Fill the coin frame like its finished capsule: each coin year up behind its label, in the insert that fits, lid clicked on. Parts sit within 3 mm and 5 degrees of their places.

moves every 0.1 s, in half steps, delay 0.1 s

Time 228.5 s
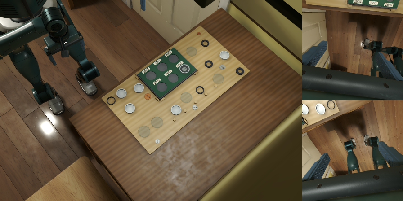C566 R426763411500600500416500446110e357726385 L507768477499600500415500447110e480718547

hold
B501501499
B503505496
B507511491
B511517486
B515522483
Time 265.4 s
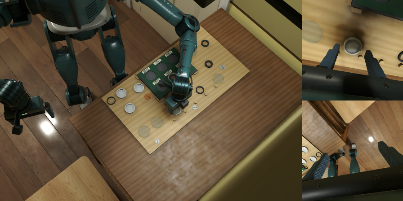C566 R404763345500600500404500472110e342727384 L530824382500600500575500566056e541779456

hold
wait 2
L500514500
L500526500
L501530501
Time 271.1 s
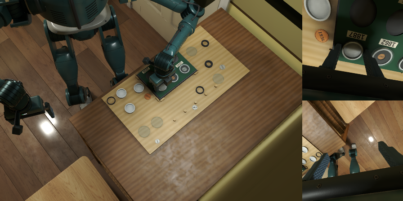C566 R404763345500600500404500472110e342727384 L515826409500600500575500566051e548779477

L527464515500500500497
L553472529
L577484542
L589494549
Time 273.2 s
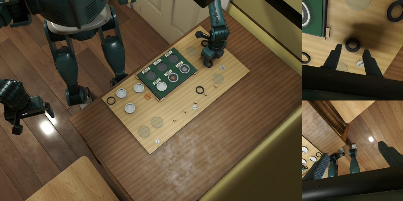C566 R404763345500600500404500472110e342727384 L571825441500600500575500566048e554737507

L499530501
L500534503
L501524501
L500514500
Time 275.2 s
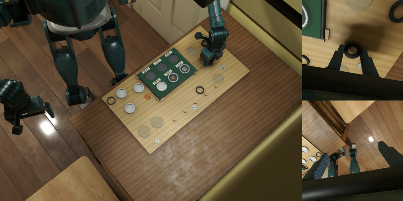C566 R404763345500600500404500472110e342727384 L570826441500600500576500565036e554738506

L430462462
L415480453
L408494448
L406500447
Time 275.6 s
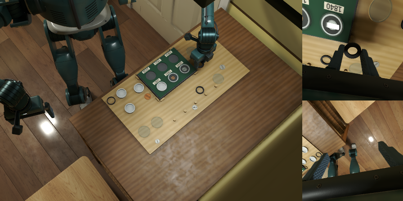C566 R404763345500600500404500472110e342727384 L556819433500600500576500565036e554740505

L406502447500498500500
L406502447e495594442
L408502448e490586434
L408502448e483580427
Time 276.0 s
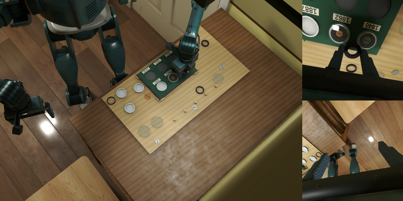C566 R404763345500600500404500472110e342727384 L536819421500600500575500566036e555759496

L411504451
L423508458
L438514466
L460516478
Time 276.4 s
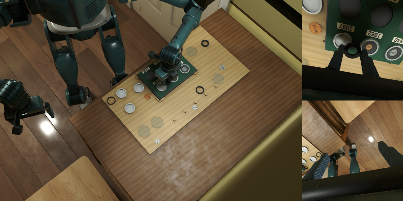C566 R404763345500600500404500472110e342727384 L519820412500600500575500566036e550774481

L480514489
L493510496
hold
hold
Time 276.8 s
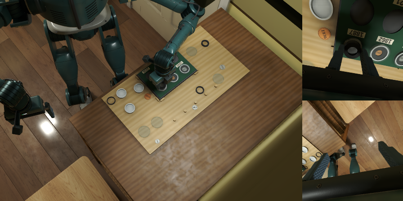C566 R404763345500600500404500472110e342727384 L515822409500600500575500566036e548778476

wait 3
L499506501509500508500
L497514503517500514500
L499514501516500513500
L497510500510500510500
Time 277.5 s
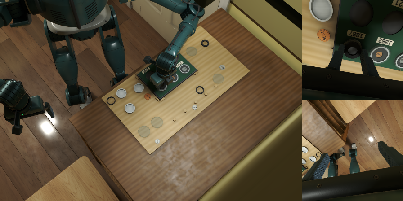C566 R404763345500600500404500472110e342727384 L515824410495600506575500566036e547779475

L501506499503500503500
L503504497497500497500
L503504497489500489500
L500504500482500485500
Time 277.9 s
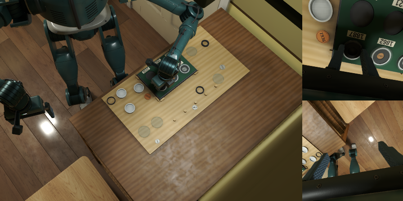C566 R404763345500600500404500472110e342727384 L515825409492599509575500566036e547780474

L499502501484500487500
hold
hold
hold
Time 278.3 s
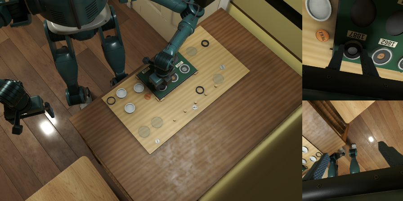C566 R404763345500600500404500472110e342727384 L515826409500600500575500566036e547779477

L500500500500500500510
L500500500500500500507
hold
hold
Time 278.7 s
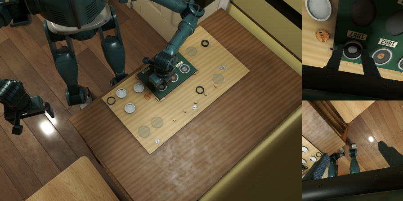C566 R404763345500600500404500472110e342727384 L515826409500600500575500566044e548779477

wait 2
L500490500
L500478497
L498470476
L495472448500500500487
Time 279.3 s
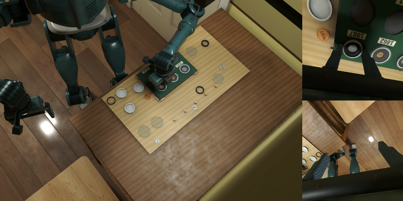C566 R404763345500600500404500472110e342727384 L515824409500600500575500566043e548779476

L491482418
L489492400e470498405
L489496388e465488401
L491498387
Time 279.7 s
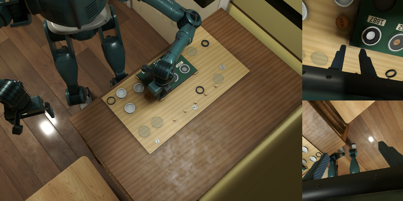C566 R404763345500600500404500472110e342727384 L513820394500600500575500566030e543780461

L489500386
L489502386
L489502386
L489504388
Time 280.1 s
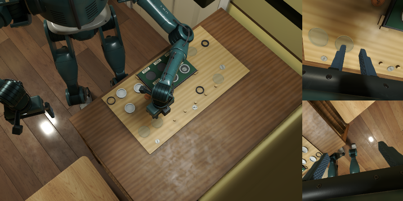C566 R404763345500600500404500472110e342727384 L512819370500600501575500566030e532777441

L492512402
L494518421
L497522452
L500522477
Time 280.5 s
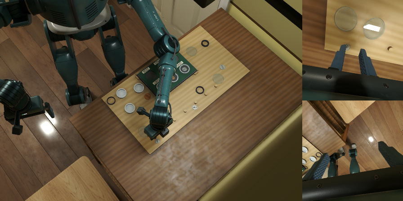C566 R404763345500600500404500472110e342727384 L510822350500600501575500566030e517770424

L501516493
hold
L500502500500500500500
hold
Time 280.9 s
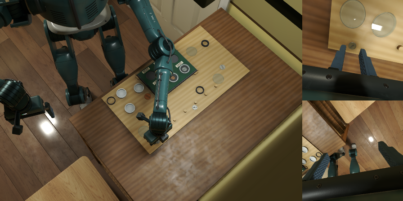C566 R404763345500600500404500472110e342727384 L510825347500600500575500566030e513769422

hold
L501516499
L501532499
L501536499
